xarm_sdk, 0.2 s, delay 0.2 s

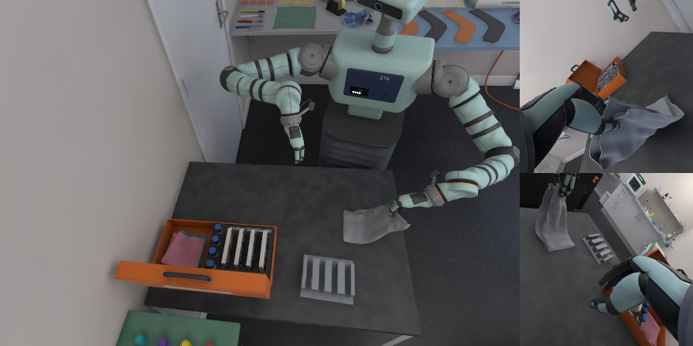R 426 -180 222, 0 0 -100, 88 47 0, 24, tips 13 21 105, 18 57 105, 4 58 105. L 505 157 147, 16 -29 -94, -46 83 -33, 0, tips 13 -30 106, 18 -41 105, 5 -40 106. Base. Camera 1053 -14 1010, -53 -27 -80, -35 93 -8
right.set_servo_cartesian([426.1, -180.1, 221.8, -179.9, 0.2, 117.9])
right.set_gripper_position(254)
right.move_thumb(12.9, 20.8, 104.6)
right.move_index(18.0, 57.2, 105.5)
right.move_middle(3.5, 57.7, 105.2)
left.set_servo_cartesian([504.9, 156.6, 147.1, -160.7, -0.1, -151.2])
left.set_gripper_position(0)
left.move_thumb(13.1, -29.9, 105.5)
left.move_index(18.1, -41.4, 105.3)
left.move_middle(5.0, -39.7, 106.5)
base.move(0.0, 0.0, 0.0)

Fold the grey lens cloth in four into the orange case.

right.set_servo_cartesian([426.1, -180.2, 221.8, -179.9, 0.2, 117.9])
right.set_gripper_position(257)
right.move_thumb(12.9, 20.7, 104.6)
right.move_index(18.4, 56.8, 105.2)
right.move_middle(3.6, 58.3, 105.0)
left.set_servo_cartesian([510.5, 136.7, 185.0, -167.6, -0.2, -145.5])
left.move_thumb(15.7, -54.8, 95.5)
left.move_index(16.0, -27.6, 99.0)
left.move_middle(4.3, -31.1, 101.5)
base.move(0.1, 0.0, 0.0)
